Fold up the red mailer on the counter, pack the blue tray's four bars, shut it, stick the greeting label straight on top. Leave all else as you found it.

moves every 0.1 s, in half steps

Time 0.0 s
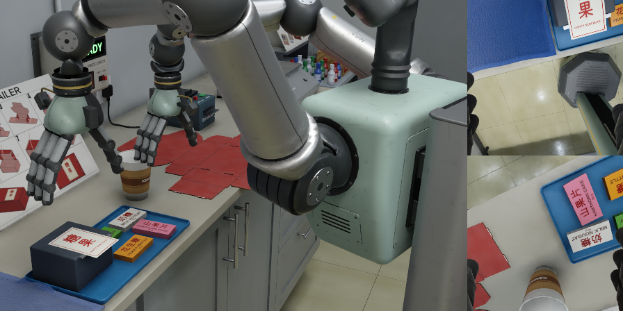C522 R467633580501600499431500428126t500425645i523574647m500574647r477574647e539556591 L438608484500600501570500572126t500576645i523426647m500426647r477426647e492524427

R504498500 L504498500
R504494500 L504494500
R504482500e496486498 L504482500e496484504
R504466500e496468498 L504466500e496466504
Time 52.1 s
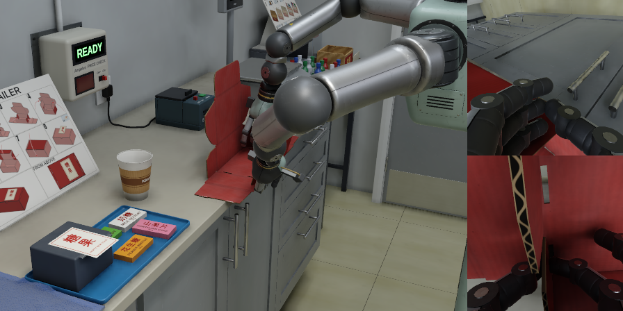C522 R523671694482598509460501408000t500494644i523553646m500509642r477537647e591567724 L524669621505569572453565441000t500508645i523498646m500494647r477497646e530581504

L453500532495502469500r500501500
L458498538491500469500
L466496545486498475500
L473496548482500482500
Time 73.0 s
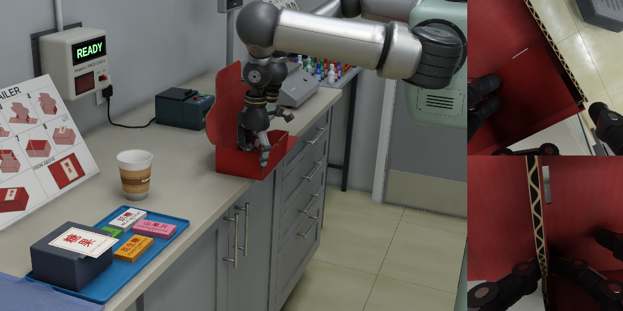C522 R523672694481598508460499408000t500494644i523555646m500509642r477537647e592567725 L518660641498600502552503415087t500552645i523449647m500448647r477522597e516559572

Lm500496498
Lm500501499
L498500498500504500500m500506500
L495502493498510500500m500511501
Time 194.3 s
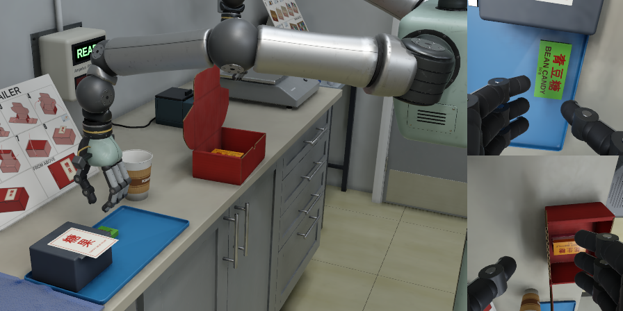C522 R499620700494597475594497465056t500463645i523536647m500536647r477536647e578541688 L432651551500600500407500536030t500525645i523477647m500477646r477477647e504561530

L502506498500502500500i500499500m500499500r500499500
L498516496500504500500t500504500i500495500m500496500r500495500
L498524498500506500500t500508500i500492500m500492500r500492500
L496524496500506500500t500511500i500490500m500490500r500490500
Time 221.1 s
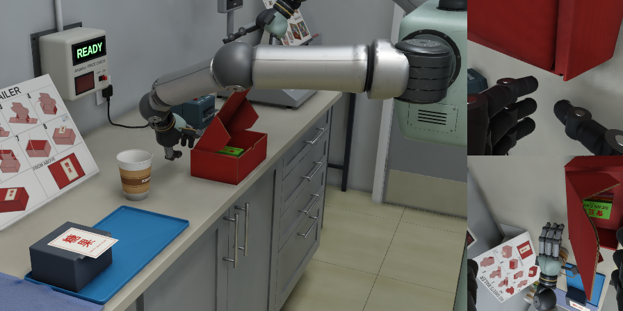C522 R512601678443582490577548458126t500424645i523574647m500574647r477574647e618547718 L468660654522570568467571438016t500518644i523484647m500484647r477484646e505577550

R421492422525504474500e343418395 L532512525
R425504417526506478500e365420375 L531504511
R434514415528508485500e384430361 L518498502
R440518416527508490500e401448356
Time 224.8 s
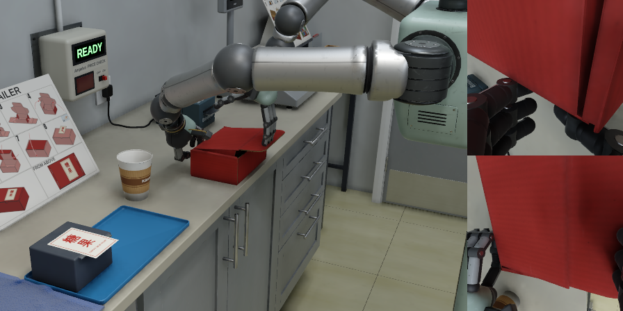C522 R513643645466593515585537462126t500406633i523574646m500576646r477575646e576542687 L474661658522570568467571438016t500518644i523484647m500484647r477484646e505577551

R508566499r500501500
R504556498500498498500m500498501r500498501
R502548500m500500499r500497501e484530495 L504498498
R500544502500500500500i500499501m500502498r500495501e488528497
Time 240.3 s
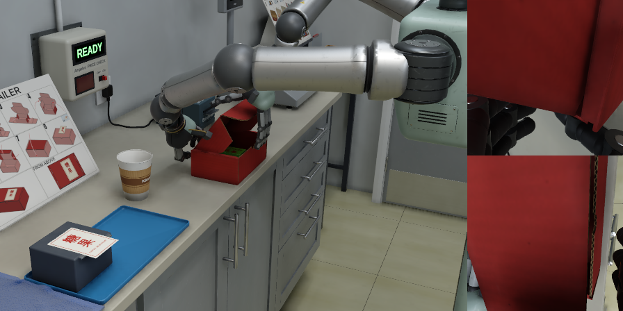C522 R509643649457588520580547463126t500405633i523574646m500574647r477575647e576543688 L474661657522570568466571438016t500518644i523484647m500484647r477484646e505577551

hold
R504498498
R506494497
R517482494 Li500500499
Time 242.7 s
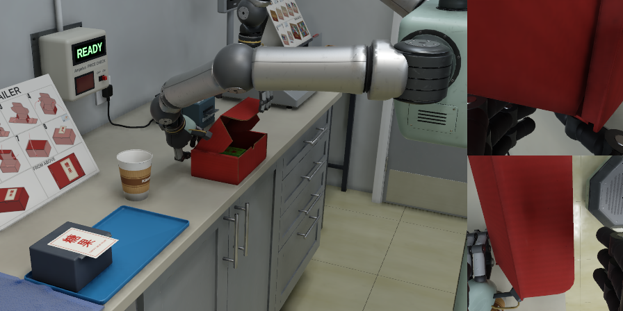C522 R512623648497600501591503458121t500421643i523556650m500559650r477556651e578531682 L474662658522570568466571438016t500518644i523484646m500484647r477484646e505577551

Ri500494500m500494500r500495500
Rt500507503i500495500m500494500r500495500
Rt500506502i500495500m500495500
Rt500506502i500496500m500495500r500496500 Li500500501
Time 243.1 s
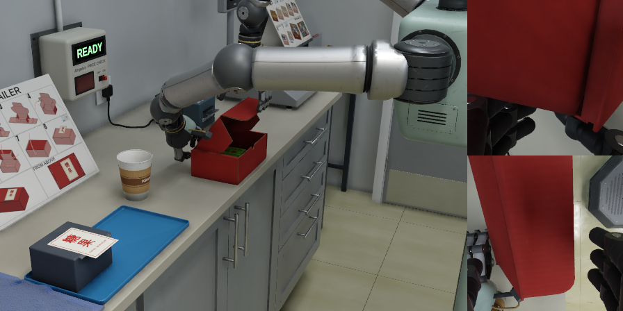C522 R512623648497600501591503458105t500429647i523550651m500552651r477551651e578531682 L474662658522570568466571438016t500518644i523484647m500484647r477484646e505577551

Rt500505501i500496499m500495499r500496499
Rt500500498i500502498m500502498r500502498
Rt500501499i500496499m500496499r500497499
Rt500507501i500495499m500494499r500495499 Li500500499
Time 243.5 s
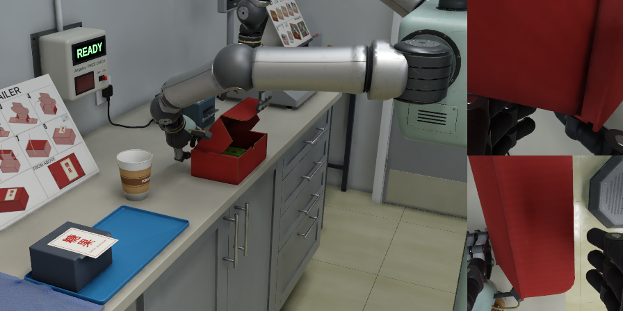C522 R512623648497600501591503458100t500432646i523548649m500550649r477549649e578531682 L474662658522570568466571438016t500518644i523484647m500484647r477484646e505577551

Rt500511502i500493499m500492499r500493499
Rt500511502i500495499m500494499r500494499
Rt500510501i500495499m500494499r500495499
Rt500509500i500495499m500495499r500495499
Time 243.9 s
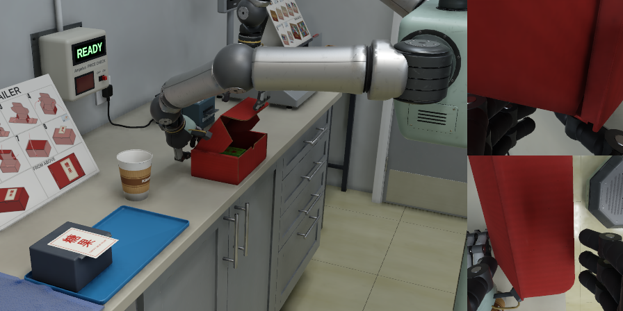C522 R512623648497600501590503458078t500444648i523540648m500540648r477540648e578531682 L474662658522570568466571438016t500518644i523484646m500484647r477484646e505577551

Rt500508500i500495499m500495499r500495499
Rt500508499i500497499m500497499r500497499
Rt500509499r500498499
Rt500508498
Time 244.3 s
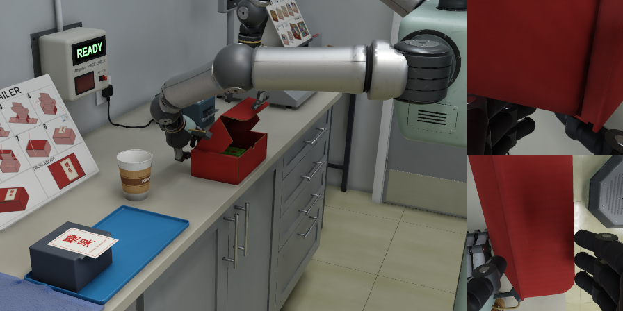C522 R512623648497600501590503458066t500452648i523536647m500536647r477536647e578531682 L474662658522570568466571438016t500518644i523484646m500484647r477484646e505577551

Rt500508498
Rt500507498
R502502500t500498499i500499500m500499500r500499500
R489514507497498494500t500505498i500496499m500496499r500496499
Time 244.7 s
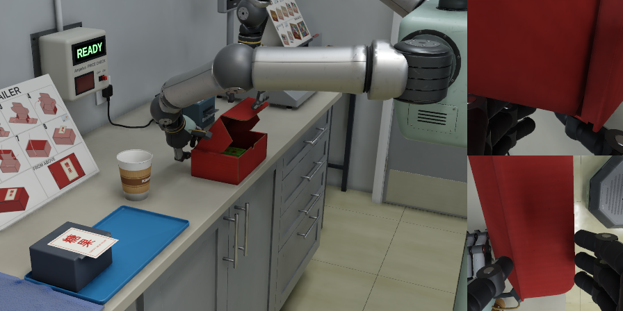C522 R512624648498600501591503458059t500459646i523536647m500536647r477536647e578532682 L474662658522570568466571438016t500518644i523484646m500484647r477484646e505577551

R481526512495498487500t500503499i500500499m500500499r500501500
R491532505498500498500t500506499i500499500m500498500r500499500
R511532495505500511500t500501500i500502500m500502500r500502500
R525530492510500519500r500501500
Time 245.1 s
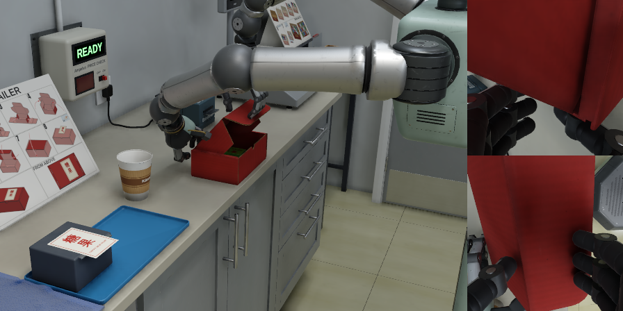C522 R510631649499600501591502458053t500463645i523534646m500534646r477535646e576536682 L473662657522570568466571438016t500518644i523484646m500484647r477484646e505577551

R529528491510500525500m500502500
R523526490512500527500r500501500
R517526494513500529500
R509526495515500532500
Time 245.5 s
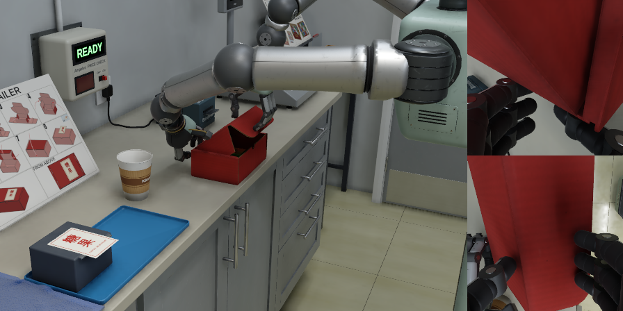C522 R515637647476596511588527460056t500463645i523536646m500536646r477536646e579537687 L474661658522570568466571438016t500518644i523484646m500484647r477484646e505577552

R502524498515500532500
R494522503512500525500
R485522507506500519500
R481520508e490512495
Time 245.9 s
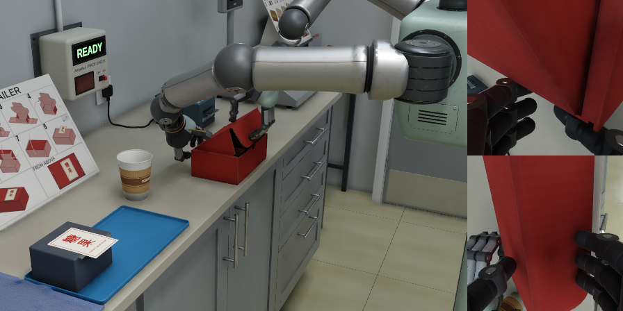C522 R512643648460590518582544462056t500463645i523536646m500537646r477537646e577539687 L474661658522570568466571438016t500518644i523484646m500484647r477484646e505577552

R483516508e490512495
R491508505r500499500
R498502502500500500500i500500501m500499501
Rr500498501
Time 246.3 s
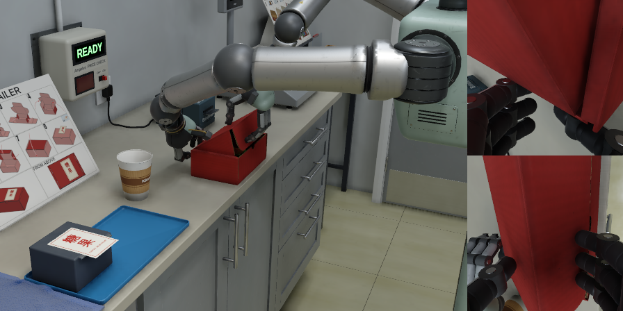C522 R510644649460590518582543462057t500463645i523537646m500537646r477537646e576540687 L474662658522570568466571438016t500518644i523484646m500484647r477484646e505577552

Li500500501
R502500500i500499500m500498500
R498504502
R496508504
R496510504i500499500
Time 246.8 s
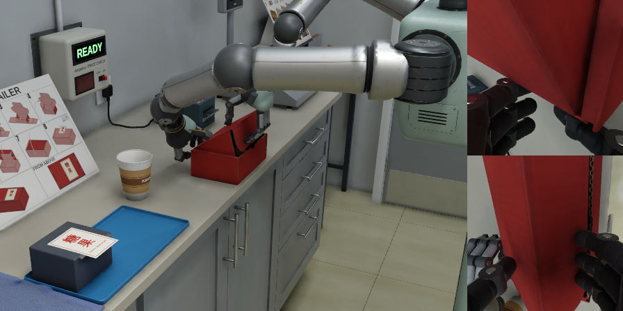C522 R509645649460590518582543462056t500463645i523536647m500536647r477537647e576541687 L474661657522570568466571438016t500518644i523484647m500484647r477484646e505577552

R496510504r500498499 Li500500499
R498506502m500498499r500497499
R500502502 Li500501499
Ri500499500
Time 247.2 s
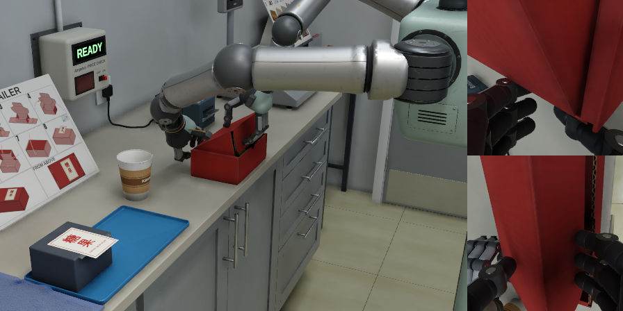C522 R509647650460590518582543462055t500463645i523536647m500536646r477536646e576542687 L474662658522570568466571438016t500518644i523484646m500484647r477484646e505577552

hold
R502502500
R504508498502498504500m500499500
R504514498
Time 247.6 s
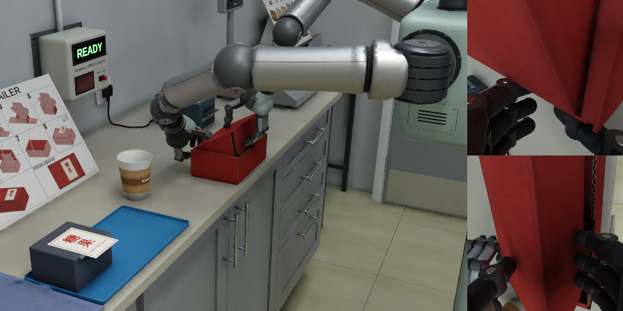C522 R509648649459589518582545463055t500463645i523536647m500535646r477535646e576543687 L474662658522570568466571438016t500518644i523484646m500484647r477484646e505577552

R504518500498500496500r500499500
R502518500493500485500i500499499
R504514500490500477500m500499501
R506512499488500473500
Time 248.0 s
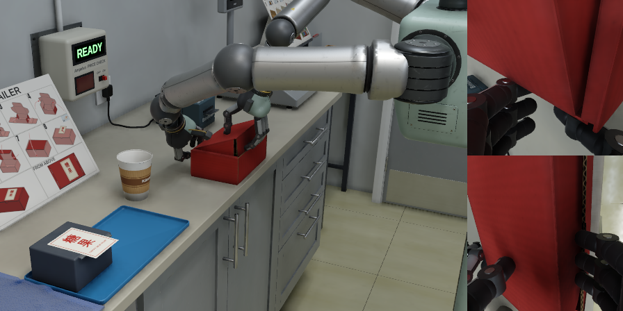C522 R510651649470595513586532461057t500462645i523536646m500536647r477536647e575545687 L474661658522570568466571438016t500518644i523484646m500484647r477484646e505577552

R508512499487500471500
R508514497487500471500
R508516497488500473500m500501500r500500501
R508516497490500477500t500501500i500500501r500501500 Li500500501
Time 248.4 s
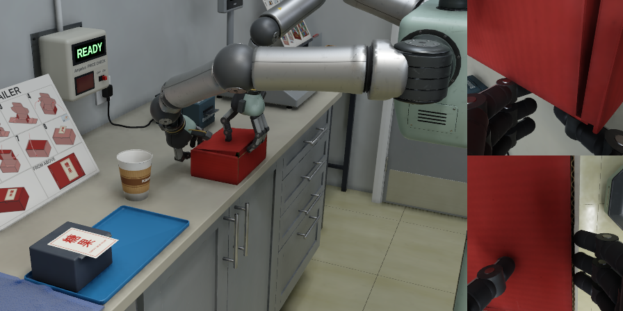C522 R511654649490599504591511459056t500461645i523535646m500535647r477535647e572548686 L474662658522570568466571438016t500518644i523484646m500484647r477484646e505577552

R508514497492500481500m500502500
R508512497494500483500
R508510499495500489500t500503500
hold
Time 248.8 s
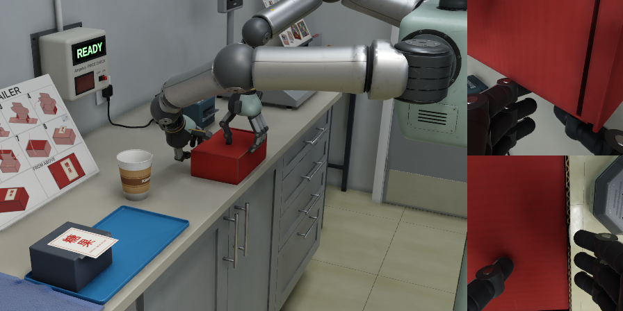C522 R511655648497600501591503459058t500460645i523536647m500536647r477536646e571550684 L474661657522570568466571438016t500518644i523484647m500484647r477484646e505577552

Rt500504501 Li500500499
Rt500505501
R506506499t500503500i500498500m500498500r500498500 L500496496t500502500i500498499m500498499r500498500
R508486499t500506500i500495500m500494500r500495500e497490490 L488484481500502500500t500506501i500494500m500494500r500494501
R506464501t500509500i500491500m500491500r500492500 L473470461500504502500t500509501i500489500m500491500r500491501
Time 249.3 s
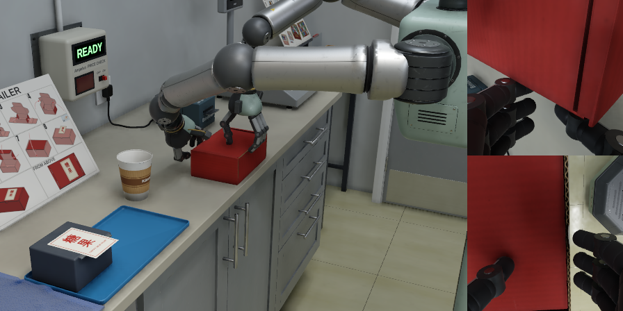C522 R512655648498600501591503459057t500461645i523535647m500535647r477535646e571549683 L474661657522570568466571438017t500518644i523483646m500484646r477483646e505577551

R499446510500500500500t500511500i500489500m500489500r500490500 L477462448501506508500t500508500m500492500r500492500
R494440524502500502500t500511500i500488500m500489500r500489500 L491462441500508516500i500495500
R486440545503500506500t500512500i500494500m500494500r500489500 L510462435501514532500t500503500m500497500
R480442562503500508500t500505500i500494500m500494500r500495500 L529464428500520544500
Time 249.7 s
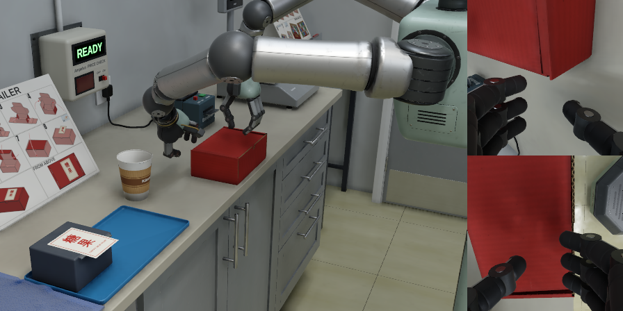C522 R509642654496600502591505459030t500474645i523522647m500522647r477522647e575542685 L470653643517572567452565441034t500527645i523474647m500475647r477474646e503567538

R477440572505500511500t500505500r500496500 L540464421501522550500e506456398
R475440574505500513500t500503499i500498499m500498499 L542466420501524552500e512474395
R473442576505500513500t500508498i500496499m500496499r500496499 L536470413499524552500e520482395
R475446570507500511500t500503500i500499500m500499500r500499500 L526476412498522546500e525492402
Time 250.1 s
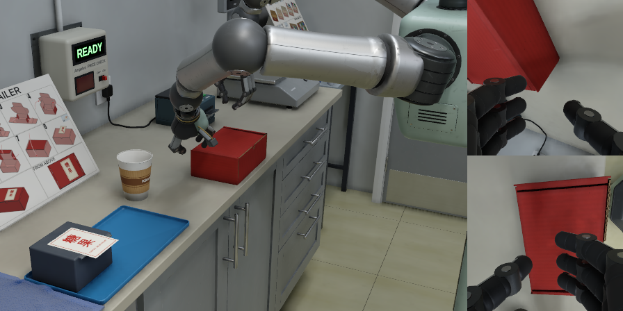C522 R503629670487599505590514459021t500479644i523518646m500518646r477518646e581536689 L477645625498575566422540453035t500527645i523474647m500474647r477474646e506559513

R486466543505500509500t500502500i500498500m500498500r500499500 L512482411496518540500e529508404
R497488512t500499501i500501500m500501500r500501500 L503490408497516536500e532518411
Ri500501500 L493496403495514532500e538516413
R502500498500500500500 L485498400493512529500e542526420
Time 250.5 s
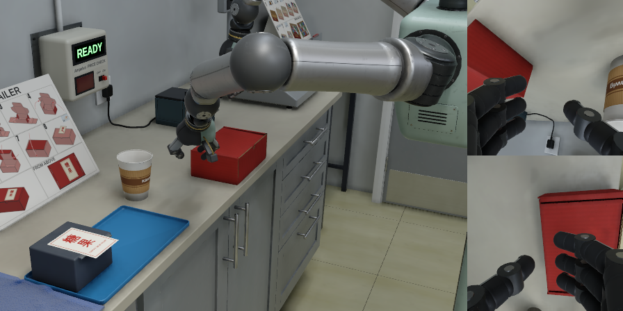C522 R501625676484598507590518460019t500481645i523517646m500518646r477518646e583534690 L476643604484574565409514462035t500527645i523474647m500474647r477474646e514561491

L481500398493510528500e548526420
L481500400493510528500
L483500402493512528500
R504498502 L481502400493510528500e563532430
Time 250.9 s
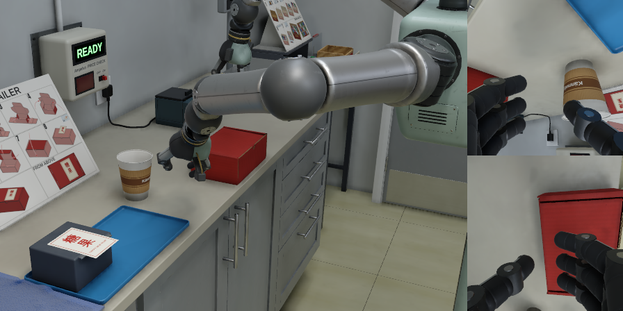C522 R501625676484598507590517460020t500480645i523518646m500518646r477518646e583534690 L471643582473573563405492469035t500527645i523474647m500474647r477474646e526567473

L481500400493510528500
L481500400493510528500
L481500402493510528500
L481502402493510528500
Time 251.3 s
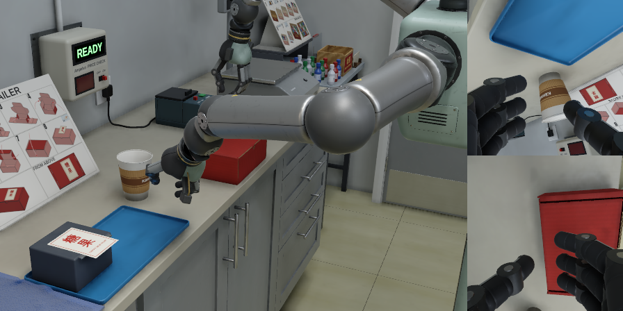C522 R501625676484598507590517460020t500480645i523518646m500518646r477518646e583534690 L466644561464569562407473476035t500527645i523474647m500474647r477474646e542574459

L479502400493510529500
L479502400493510529500
L481500400493510528500
L479500400493510528500
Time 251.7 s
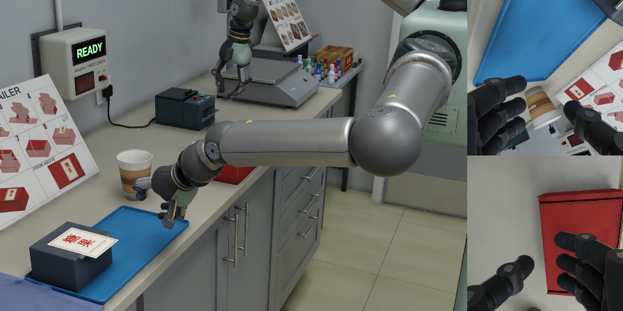C522 R501625676484598507590517460020t500480645i523518646m500518646r477518646e583535690 L461644539454564562414452485035t500527645i523474647m500474647r477474646e557579452

L479502404493510529500e543514486
L481504408493510529500e535512489
L482506418491512533500e529508493
L480514432486512539500e518506496
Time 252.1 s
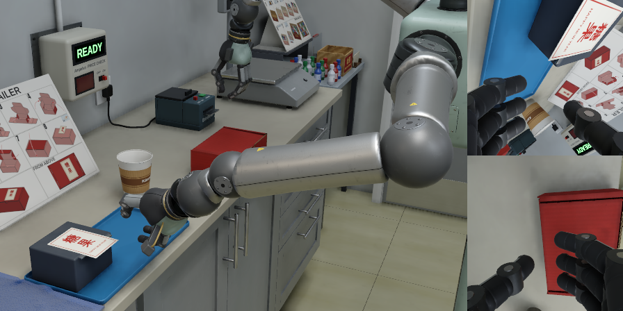C522 R501625676484598507590517460020t500480645i523518646m500518646r477518646e583535690 L455645515444554563428431496035t500527645i523474647m500474647r477474646e566581449

L479520450482510546500
L479524464477510552500e488492503
L478528474475510556500e465480509
L482528480477508552500e444482517
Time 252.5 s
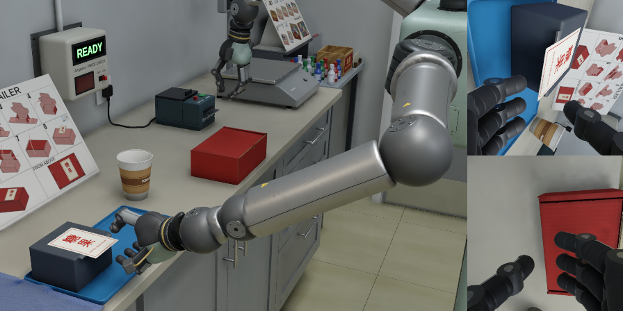C522 R501625676484598507590518460020t500480645i523518646m500518646r477518646e583534690 L449651506431541560460410515035t500527645i523474647m500474647r477474646e564580449

L491518489487504533500e457490514
L500504500497502512500
hold
hold
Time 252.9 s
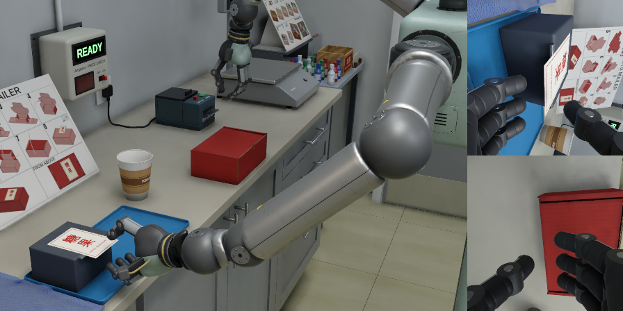C522 R501625676484598507590517460020t500480645i523518646m500518646r477518646e583534690 L447653505427534560474406521035t500527645i523474647m500474647r477474646e559578451

L504496500
hold
L502498502
L504496504
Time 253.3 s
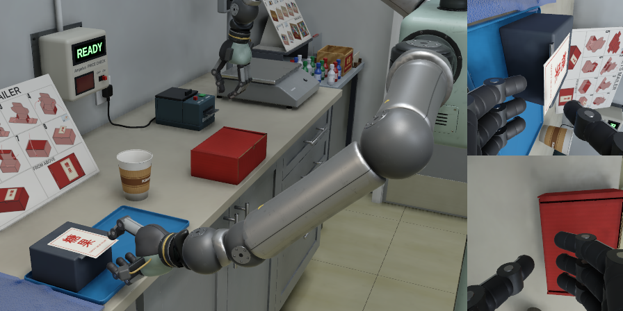C522 R501625676484598507590517460020t500480645i523518646m500518646r477518646e583534690 L448653505427534560473406521035t500527645i523474647m500474647r477474646e559578451

hold
hold
hold
hold
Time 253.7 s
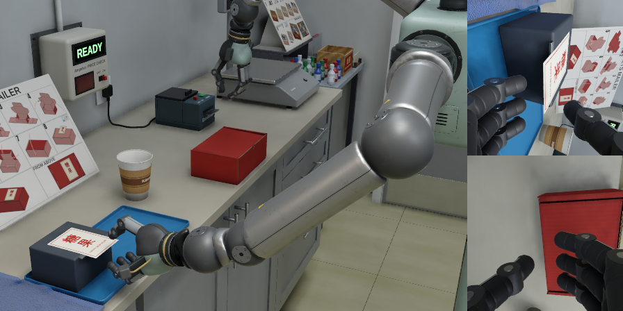C522 R501625676484598507590517460020t500480645i523518646m500518646r477518646e583534690 L448653505427534560473406521035t500527645i523474647m500474647r477474646e559578451

L487500507498500502500t500496500i500503500m500503500r500503500
L473502514t500495500i500505500m500505500r500505500
L472504515498498500500t500495500m500505500
L479504514t500495500i500505500m500505500r500505500
